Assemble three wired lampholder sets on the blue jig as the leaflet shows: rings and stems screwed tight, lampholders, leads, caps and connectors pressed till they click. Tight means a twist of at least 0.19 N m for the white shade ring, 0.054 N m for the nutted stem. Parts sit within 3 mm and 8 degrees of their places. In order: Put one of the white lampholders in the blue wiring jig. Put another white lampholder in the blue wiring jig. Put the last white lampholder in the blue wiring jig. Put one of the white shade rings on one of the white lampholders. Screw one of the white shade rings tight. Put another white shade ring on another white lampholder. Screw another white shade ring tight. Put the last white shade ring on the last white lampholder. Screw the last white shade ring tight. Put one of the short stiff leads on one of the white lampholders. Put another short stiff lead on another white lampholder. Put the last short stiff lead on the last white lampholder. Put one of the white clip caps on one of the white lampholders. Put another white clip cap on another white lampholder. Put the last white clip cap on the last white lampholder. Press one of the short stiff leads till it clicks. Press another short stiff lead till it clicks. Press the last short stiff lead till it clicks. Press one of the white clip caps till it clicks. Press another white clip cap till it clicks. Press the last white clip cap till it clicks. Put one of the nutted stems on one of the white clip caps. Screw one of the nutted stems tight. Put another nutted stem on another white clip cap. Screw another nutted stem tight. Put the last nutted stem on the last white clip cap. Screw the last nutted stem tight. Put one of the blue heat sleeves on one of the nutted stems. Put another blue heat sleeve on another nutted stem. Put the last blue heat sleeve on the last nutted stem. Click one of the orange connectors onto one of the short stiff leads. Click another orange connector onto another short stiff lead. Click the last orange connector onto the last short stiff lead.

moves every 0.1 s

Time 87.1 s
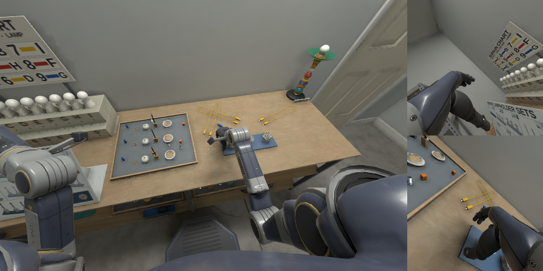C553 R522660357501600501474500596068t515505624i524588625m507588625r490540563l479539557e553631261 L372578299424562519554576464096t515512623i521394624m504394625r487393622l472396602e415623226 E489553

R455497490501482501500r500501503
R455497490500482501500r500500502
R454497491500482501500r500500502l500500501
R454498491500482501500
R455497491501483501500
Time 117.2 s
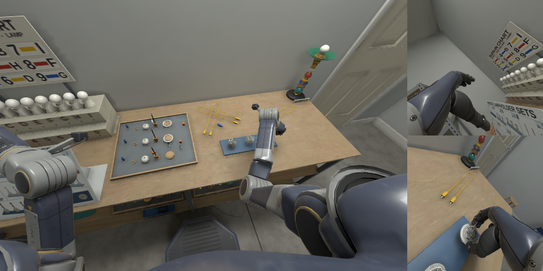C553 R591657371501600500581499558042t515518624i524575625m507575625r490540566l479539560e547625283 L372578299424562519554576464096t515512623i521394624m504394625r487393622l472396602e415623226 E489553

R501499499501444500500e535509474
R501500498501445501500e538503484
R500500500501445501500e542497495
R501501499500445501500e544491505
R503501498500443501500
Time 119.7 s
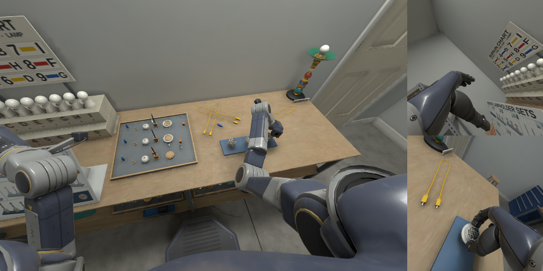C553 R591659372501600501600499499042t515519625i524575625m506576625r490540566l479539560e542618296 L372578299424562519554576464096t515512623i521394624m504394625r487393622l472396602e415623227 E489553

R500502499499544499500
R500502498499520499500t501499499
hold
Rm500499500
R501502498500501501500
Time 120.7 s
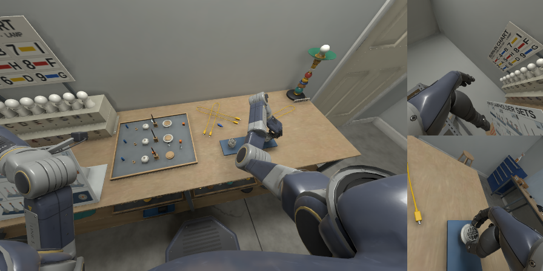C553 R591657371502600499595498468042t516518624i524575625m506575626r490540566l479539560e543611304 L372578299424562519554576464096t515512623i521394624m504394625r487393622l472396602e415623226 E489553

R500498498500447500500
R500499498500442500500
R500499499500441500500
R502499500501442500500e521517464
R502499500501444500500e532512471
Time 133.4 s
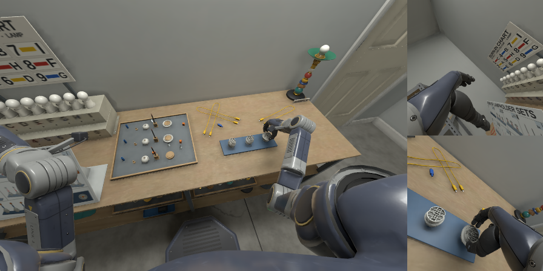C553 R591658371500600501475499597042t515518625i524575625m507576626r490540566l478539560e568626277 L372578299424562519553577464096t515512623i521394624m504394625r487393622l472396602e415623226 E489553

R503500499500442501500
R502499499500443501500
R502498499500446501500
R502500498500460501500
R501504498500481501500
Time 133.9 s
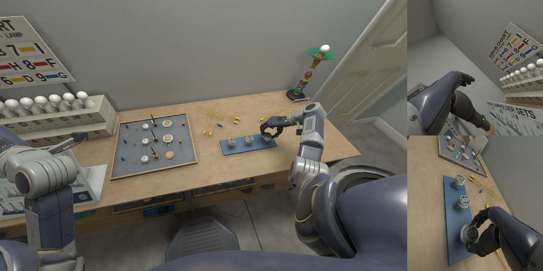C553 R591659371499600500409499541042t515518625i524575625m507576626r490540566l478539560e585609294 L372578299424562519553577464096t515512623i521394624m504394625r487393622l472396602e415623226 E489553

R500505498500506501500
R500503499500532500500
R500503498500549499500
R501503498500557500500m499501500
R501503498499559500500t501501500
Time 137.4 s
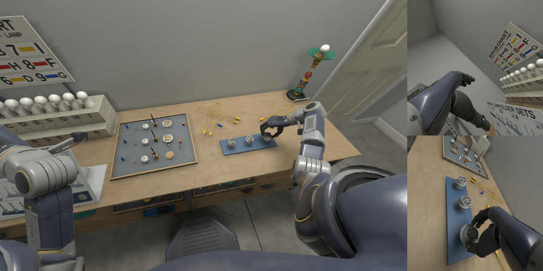C553 R591658371498600501408498539041t516519624i524575625m506575625r490540566l478539560e586608295 L372578299424562519553577464096t515512623i521394624m504394625r487393622l472396602e414623226 E489553

hold
hold
hold
R500504500
R500508500500503500500
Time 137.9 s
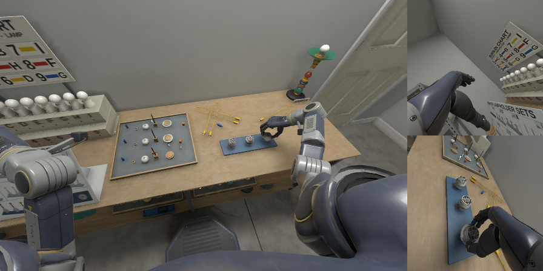C553 R591659371498600500409498540041t516519624i524575625m506575625r490540566l478539560e586608295 L372578299424562519554576464096t515512623i521394624m504394625r487393622l472396602e414623226 E489553

R499506499500521500500
R499502498500541500500
R500502498500553500500t499500500
R500502498500558500500
R499502499500559500500m500501501
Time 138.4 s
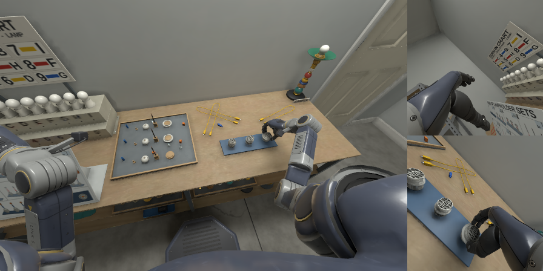C553 R591660371499600502469498595042t514518624i524575625m507575625r490540566l478539560e574623280 L372578299424562519554576464096t515512623i521394624m504394625r487393622l472396602e415623227 E489553

R499502500500558500500e458517480
R499502500500557500500t501500501e454511493
R500502499499556500500m499501501e457505502
R501502498499555499500t502501501m499502501e462499512
R500502498499555499500e467493520
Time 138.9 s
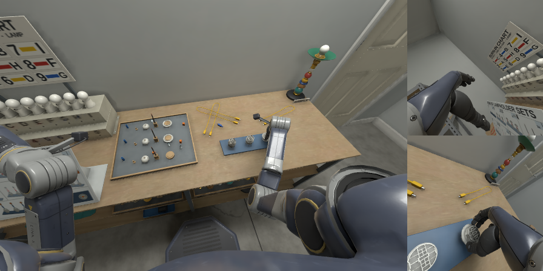C553 R592660372501600501566498575042t514518625i524575625m506575625r490540566l478539560e553628277 L372578299424562519554576464096t515512623i521394624m504394625r487393622l472396602e415623227 E489553

R500503499500556500500t502500500
R500503499500558500500
R500503499499559500500t503500500
R500503499499558500500
R500502499499552500500t502500500m500500501
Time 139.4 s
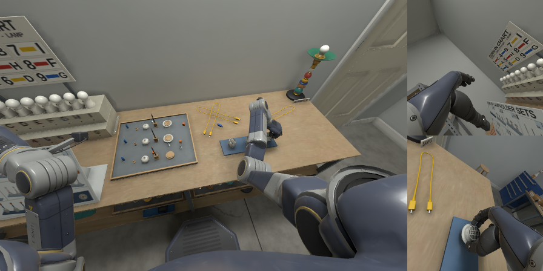C553 R591660372502600500598498479042t515518625i524575625m506576625r490540566l478539560e544616298 L372578299424562519554576464096t515512623i521394624m504394625r487393622l472396602e415623226 E489553

R500498499499532500500
R500494498500508500500t501500499
R501494498500481500500t499500500
R501496498500458500500m500499499
R500498498500446500500
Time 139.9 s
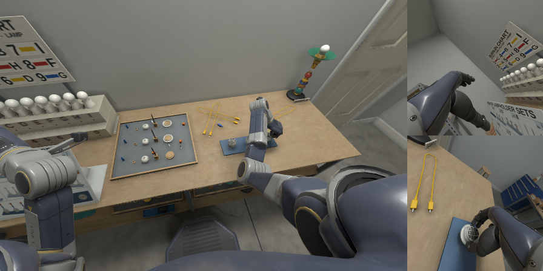C553 R591659371502600500600498503042t516518625i524575625m506575626r490540566l478539560e544617297 L372578299424562519554576464096t515512623i521394624m504394625r487393622l472396602e415623226 E489553

R500499499500442500500
R500500499500441500500
R501499499501442500500e522516465
R501499500501444501500e533510473
R501500499501445501500e537503483
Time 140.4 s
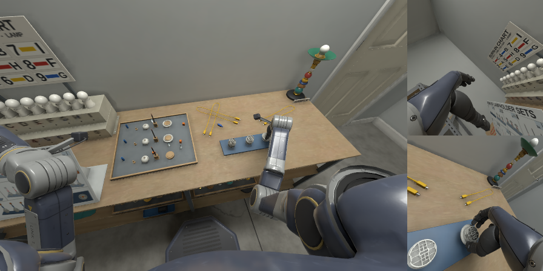C553 R591658371501600501545499589042t515518625i524575625m506575625r490540566l478539560e554628277 L372578299424562519554576464096t515512623i521394624m504394625r487393622l472396602e415623226 E489553

R501500499501445501500e540498493
R501500499501445501500e546492502
R502500499500443501500
R503500498500442501500
R502499499500442501500
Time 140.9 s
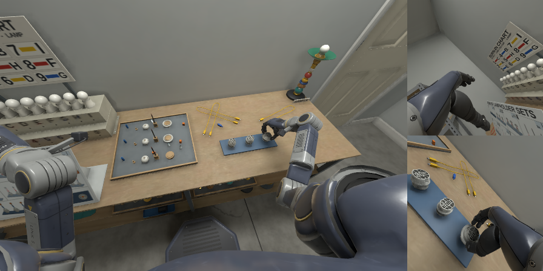C553 R591659371500600501444499583042t515518625i524575625m506575625r490540566l478539560e575622281 L372578299424562519553577464096t515512623i521394624m504394625r487393622l472396602e414623226 E489553

R502499499500445501500
R502499499500452501500
R501502498500472501500
R500505498500496501500
R500504498500523500500e493519480
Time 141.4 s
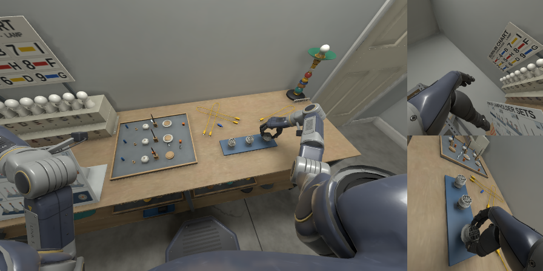C553 R591660371498600501411498546042t515518625i524575625m506575625r490540566l478539560e586609294 L372578299424562519553576464096t515512623i521394624m504394625r487393622l472396602e415623226 E489553

R500502499500543500500
R500502498500554500500
R500502498499558500500
R499502499500559500500t501500499m501501501
R499502500500559500500e455518482
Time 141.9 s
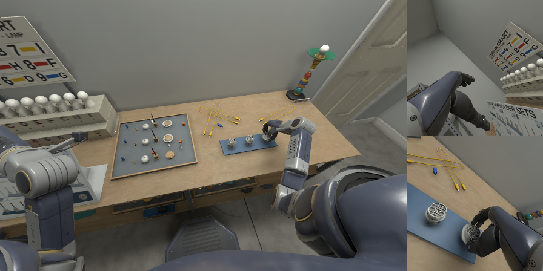C553 R591660372500600502492498600042t514518624i524575625m507575625r490540566l478539560e571625276 L372578299424562519554576464096t515512623i521394624m504394625r487393622l472396602e415623227 E489553

R500501499500558500500t502500499e452511495
R501502499500556500500e457505503
R502502499500556500500t501500500e462499513
R503502498500557499500t500500501m499500501e463492524
R502502497499559499500t499500501
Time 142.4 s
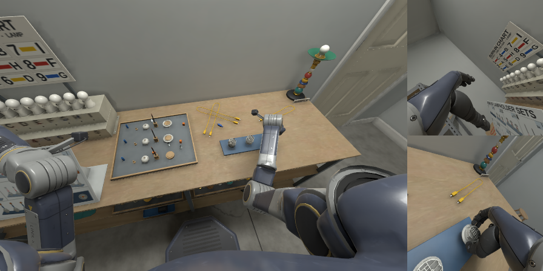C553 R591660372501600502582498557043t515518624i524575625m507576625r490540566l478539560e549627280 L372578299424562519554576464096t515512623i521394624m504394625r487393622l472396602e415623227 E489553

R500502498499560500500
R501503498499560500500m499500500
R501503498499558500500
R501502498499549500500
R501501498500528500500t501501500m499500501
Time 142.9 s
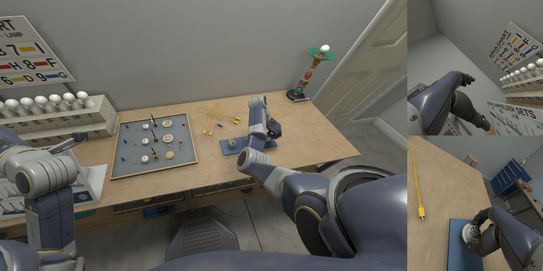C553 R591660372502600499593498464043t514518625i524575625m506576625r490540566l478539560e544611304 L372578299424562519554576464096t515512623i521394624m504394625r487393622l472396602e415623226 E489553

R501501497500510500500
Rm499499501
hold
R501500498
R501497498
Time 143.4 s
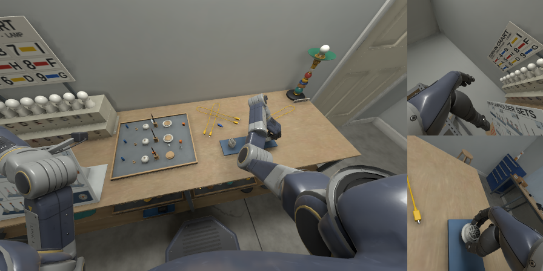C553 R591660371502600499592498461042t515518625i524575625m505575626r490540566l478539560e545609306 L372578299424562519554576464096t515512623i521394624m504394625r487393622l472396602e415623226 E489553

R501494499500494500500
R501495499501474500500m501500500
R501497499501455500500m501500499
R500498498500445500500
R500499499500441500500
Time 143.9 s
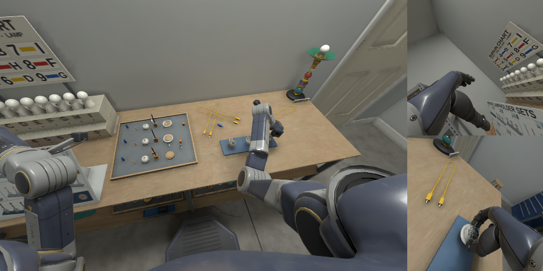C553 R591659371501600500596499529042t515518625i524575625m506575625r490540566l478539560e544621291 L372578299424562519554576464096t515512623i521394624m504394625r487393622l472396602e415623226 E489553

R501499499501442500500
R502499499501443500500e523514468
R501499499501444500500e534509476
R501500499501445500500e538503485
R501500499501446501500e541497495
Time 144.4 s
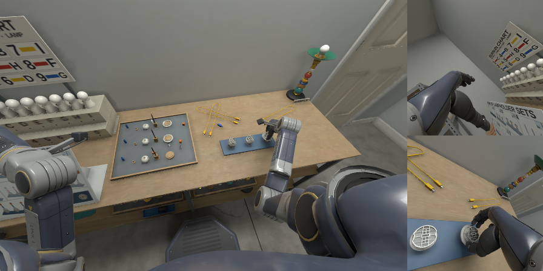C553 R591658371501600501522498598042t515518625i524575625m506575625r490540566l478539560e558628275 L372578299424562519554576464096t515512623i521394624m504394625r487393622l472396602e415623226 E489553

R501500499500446501500e542491505
R502501498500445501500
R502500498500443501500
R502499499500443501500
R503498499500445501500
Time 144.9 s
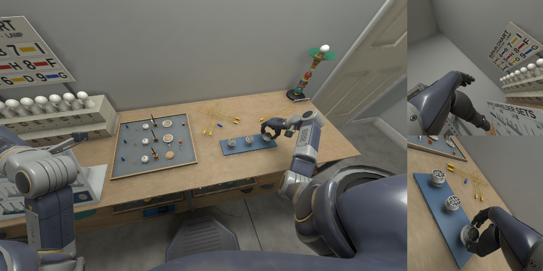C553 R591659371500600501426499568042t515518625i524575625m506575625r490540566l478539560e578619286 L372578299424562519553577464096t515512623i521394624m504394625r487393622l472396602e415623226 E489553

R502498499500453501500
R501498498500474501500
R500498498
hold
hold
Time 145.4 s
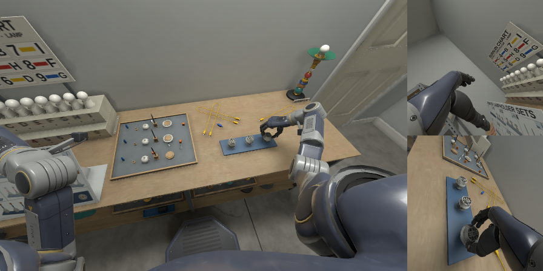C553 R591659371498600501408498540042t515518625i524575625m506575625r490540566l478539560e585609296 L372578299424562519553577464096t515512623i521394624m504394625r487393622l472396602e415623226 E489553

R501499499500500500500
hold
R500503499
R499506499500501500500
R499506499500515500500
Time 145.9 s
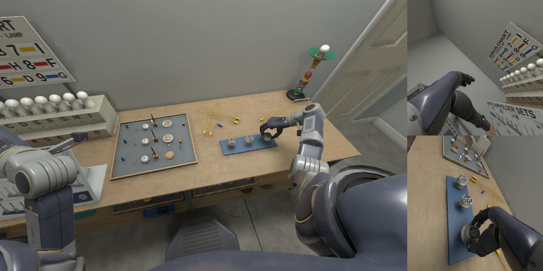C553 R591660371498600501410498543041t515518625i524575625m506575625r490540566l478539560e585608296 L372578299424562519553576464096t515512623i521394624m504394625r487393622l472396602e415623226 E489553

R499503499500535500500
R500502498500549500500
R500502498500555500500
R500502499500557500500
R499501499500557500500m499500501
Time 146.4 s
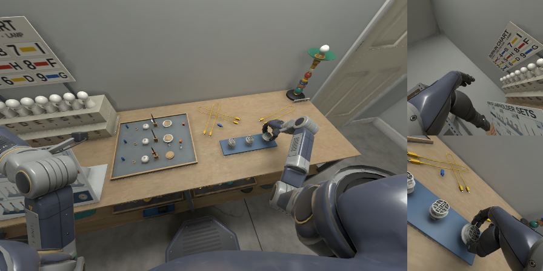C553 R591660371499600502481498598042t514518625i524575625m507575625r490540566l478539560e570625279 L372578299424562519554576464096t515512623i521394624m504394625r487393622l472396602e415623227 E489553

R499501499500556500500e459513486
R500501499500555500500e456507499
R500503499500549499500e463502505
R500507498500529499500
R500512498499510500500m500501501
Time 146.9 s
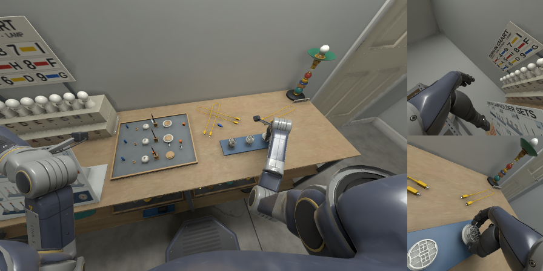C553 R592661372501600503554497584042t513518624i524575625m506575625r490540566l478539560e553628276 L372578299424562519554576464096t515512623i521394624m504394625r487393622l472396602e415623227 E489553

R501516498t504500500
R501520497498503500500t504501500
R500520497498509500500t505502500m500502502
R500520497498515501500
R500520497498518502500t504504500i500498500m500500501l501501499
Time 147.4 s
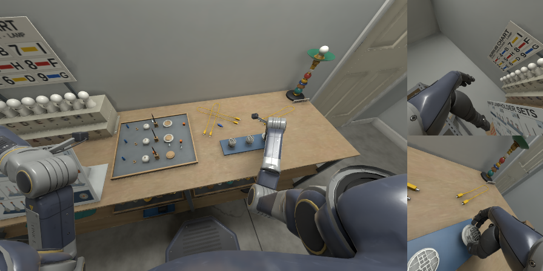C553 R592661373502600503566496575043t511517624i524575625m506574624r490540566l478539560e553628279 L372578299424562519554576464096t515512623i521394624m504394625r487393622l472396602e416623228 E489553

R500520496498519502500t504508499i500496499m500498500r500501498l501501498
R500520496498520501500t505510499i499495499m500496500r500500497l501500497
R500519496498518501500r500500497l501500497
R500519496498511501500r500500497
R501517496498505502500t507509500r500500497l500500498
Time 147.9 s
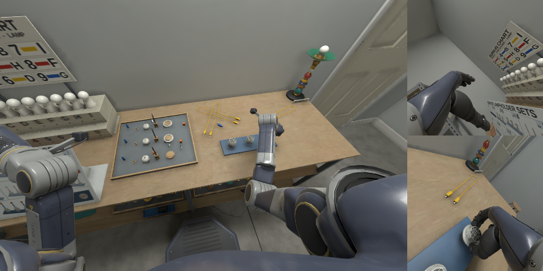C553 R592661373503600503583496555040t508518623i523572625m507574624r490540562l479539556e551626282 L372578299424562519554576464096t515512623i521394624m504394625r487393622l472396602e416623228 E489553

R501510496t508508501i500499501m499497501r500500497l500500498
R501503496t507507501i500499500r500500497l500500498
R501495497l500501498
R501488498t504503500r500501499
R500483498t501501500i500499500m500499500r499502500
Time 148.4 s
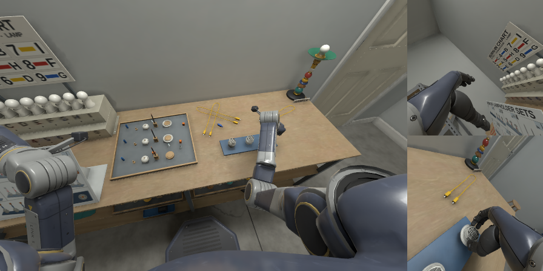C553 R591658371501600501584498554034t514522624i524571625m506572625r490540559l479540553e550626281 L372578299424562519553576464096t515512623i521394624m504394625r487393622l472396602e415623226 E489553

R500484498t501496501i500504501m500504501r500500504l500499503
R500491499
hold
Rt501499500r500500502l500500502
Rr500500502
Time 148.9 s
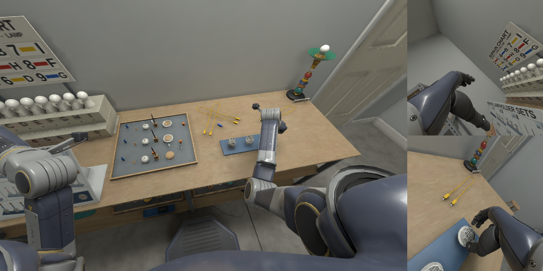C553 R591655371501600501584498554042t515518625i524575626m506576626r490540563l478539557e550626282 L372578299424562519554576464096t515512623i521394624m504394625r487393622l472396602e415623226 E489553

R499496499t500496500i500504500m500503500l500500502
R495485499500498500500t500488500i500512500m500512500r500500502
R487477500500495500500t500487500i500512500m500512500l501500502
R472484501500489500500
R458496502500484500500
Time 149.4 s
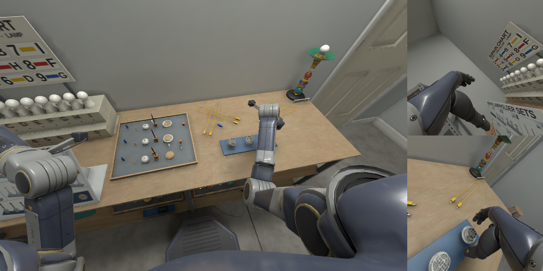C553 R582648372501600501577498564067t515506625i524587626m506588626r490540566l479539559e549626282 L372578299424562519554576464096t515512623i521394624m504394625r487393622l472396602e415623226 E489553

R451503502500482500500
R451504502500482500500
R451505502500481500500
R451505502500481500500
R452504502500481500500
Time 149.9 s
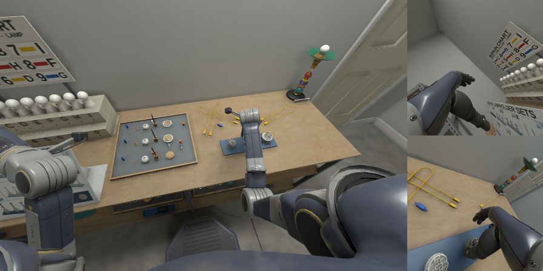C553 R555650373502600502550498586068t515505625i524588626m506588626r491540566l479539560e547628276 L372578299424562519554576464096t515512623i521394624m504394625r487393622l472396602e415623226 E489553

R452504502500482501500
R451505501500482501500
R451505501500481501500
R452504501500481500500
R452503501500482500500
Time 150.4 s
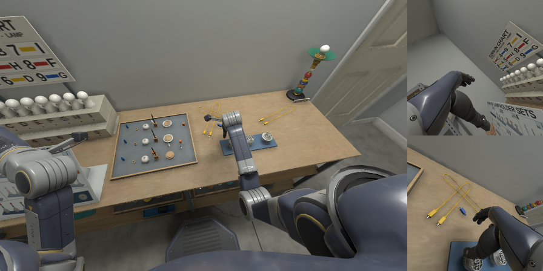C553 R528653374501600502517498598068t515505625i524588626m506588626r491540566l479539560e545628276 L372578299424562519554576464096t515512623i521394624m504394625r487393622l472396602e415623226 E489553

R452504500501482501500
R452504500501481501500
R453504500500481500500
R453504499500482500500
R453504498500482501500
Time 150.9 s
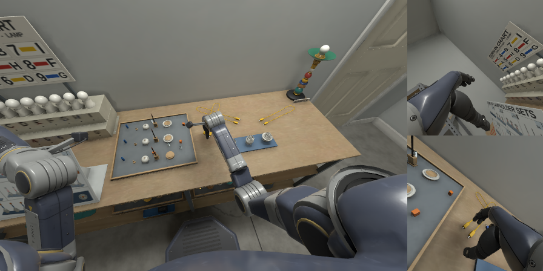C553 R502656374500600502482498598068t515505625i524588626m506588626r491540566l479539560e542626279 L372578299424562519554576464096t515512623i521394624m504394625r487393622l472396602e415623226 E489553

R453504498500481501500
R453503498501481501500
R454503498501482501500
R454504497500482501500
R453504497500481500500
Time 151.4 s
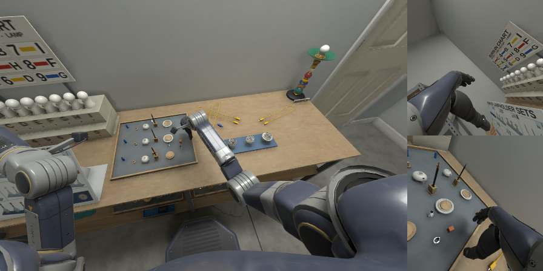C553 R476658372499600502449498586068t515505625i524588626m506588626r491540566l479539560e536622286 L372578299424562519554576464096t515512623i521394624m504394625r487393622l472396602e415623226 E489553

R453504497501481500500
R454503498501482501500
R456503498500483501500
R460504497500484501500
R472508498500488501500
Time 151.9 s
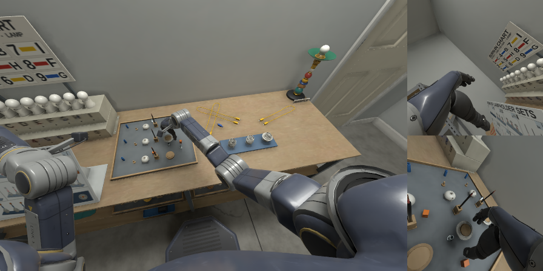C553 R452661371499600502424498565068t515505625i524588626m506588626r491540566l479539560e526612296 L372578299424562519554576464096t515512623i521394624m504394625r487393622l472396602e415623226 E489553

R484511499500493501500
R494507499
R500501499
hold
hold
hold
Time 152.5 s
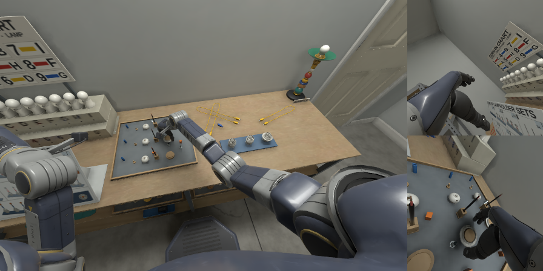C553 R449663371498600501422498562068t515505625i524588626m506588626r491540566l479539560e523610298 L372578299424562519554576464096t515512623i521394624m504394625r487393622l472396602e415623226 E489553

hold
hold
R502499499
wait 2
R501500500
R501506500
R500511500501500500500
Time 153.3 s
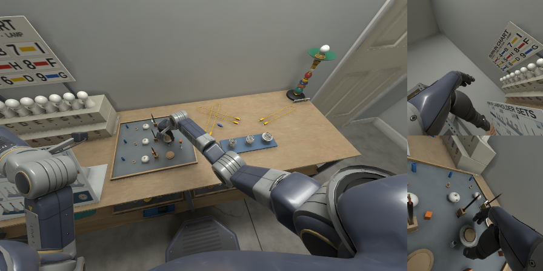C553 R449665371498600501422497562068t515505625i524588626m506588626r491540566l479539560e523610298 L372578299424562519554576464096t515512623i521394624m504394625r487393622l472396602e415623226 E489553

R500513499
R501510499
R501505499
hold
R501499499
hold
Rt500503500i500497500m500496500
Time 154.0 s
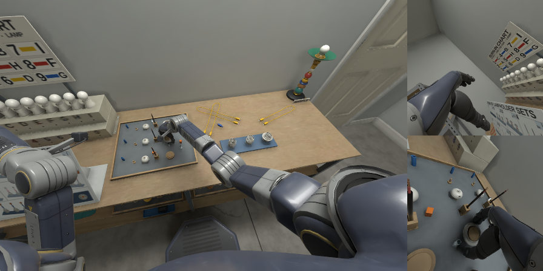C553 R449669371498600502422497562068t515505625i524588626m506588626r491540566l479539560e523609298 L372578299424562519554576464096t515512623i521394624m504394625r487393622l472396602e415623226 E489553

Rt500510500i500491500m500495500
Rm500495500
Rt500503500i500496500m500495500
Rt500499500m500499500
Rt500502499i500498499m500499499r500500499l500500499
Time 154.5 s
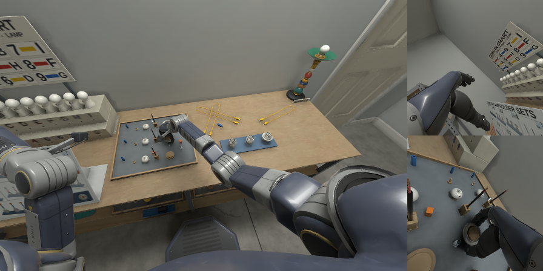C553 R449669371498600502422497562055t515511625i524581626m506582626r491540566l479539560e523609298 L372578299424562519554576464096t515512623i521394624m504394625r487393622l472396602e415623226 E489553

R502497499r500500497l500500497
R505485499500499500500t500504500i500497500m500498500
R512474499500498500500t501504500i500496500m500498500r500500497
R529477498500495500500r499501498l500501498
R545486496500491500500m500498500
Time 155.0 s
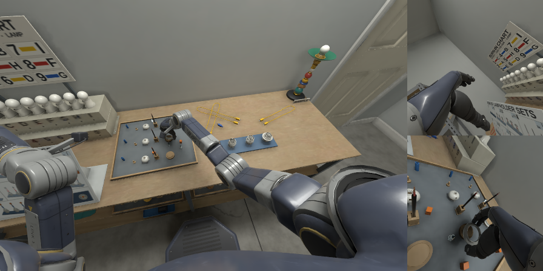C553 R455661371498600503420497559054t515512624i524580625m506581625r490540562l479539556e528613296 L372578299424562519554576464096t515512623i521394624m504394625r487393622l472396602e416623226 E489553

R554491496499489500500t500505500
R556493496499489500500r500501499
R555494496500489500500
R555493496500489500500
R555493496499490500500
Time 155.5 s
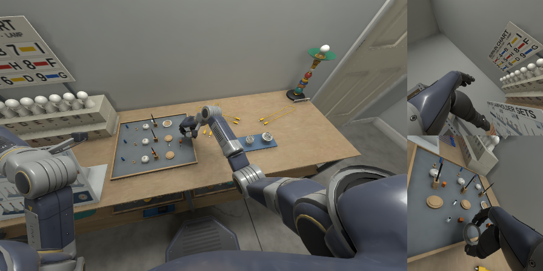C553 R484657370497600503409497542053t515512624i524580625m506580625r490541561l478540555e542620291 L372578299424562519554576464096t515512623i521394624m504394625r487393622l472396602e415623226 E489553

R555493496499490500500
R556493497499489500500
R556494497499489499500
R555493497500489499500
R555493496500489500500
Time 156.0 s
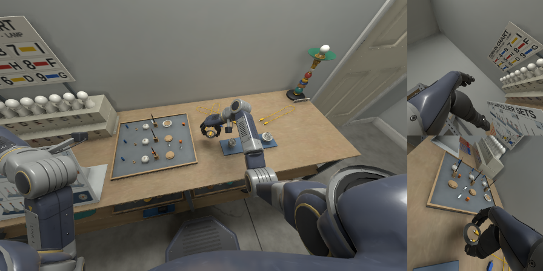C553 R513654368497600502403497524053t515512624i524580625m506580625r490541561l478540555e551621291 L372578299424562519554576464096t515512623i521394624m504394625r487393622l472396602e415623226 E489553

R555493496499489500500
R555493496499490500500
R555493497499490500500
R555493497499489499500
R554493496500489499500
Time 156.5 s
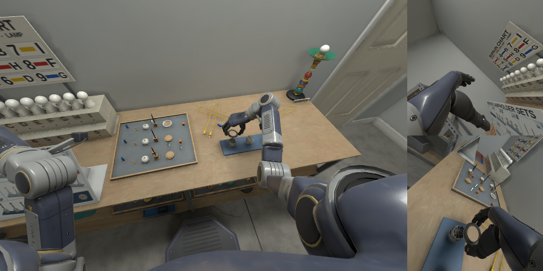C553 R543650367497600501400497504053t515512624i524580625m506580625r490541561l478540555e562617296 L372578299424562519554576464096t515512623i521394624m504394625r487393622l472396602e415623226 E489553

R552493496500490500500
R547496496500491500500
R539500497500492499500
R524510498
R510516499500498500500
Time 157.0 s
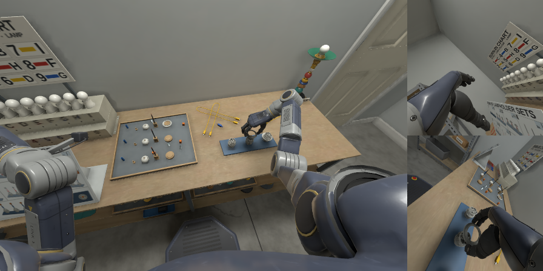C553 R565650366497600500401497489053t515512624i524580625m506580625r490541561l478540555e572611301 L372578299424562519553577464096t515512623i521394624m504394625r487393622l472396602e415623226 E489553

R503512499
hold
R500499499500500499500
hold
R499500499
